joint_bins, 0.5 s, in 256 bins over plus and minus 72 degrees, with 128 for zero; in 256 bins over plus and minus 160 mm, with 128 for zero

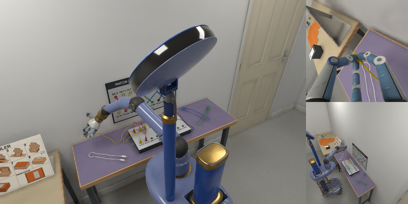R joints -10 58 13 67 48 37 78, 685 344 162, 24 68 -69, -4 -70 -71, 7, tips 0 -9 144, 12 4 146, -12 4 146. Torso joints 594. Base. Camera -504 500 1157, 69 -44 -57, -57 -82 -6

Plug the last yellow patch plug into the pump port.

157 100 145 173 127 116 55 0 128 128 128 128 128 128 128 128 128 128 128 128 128
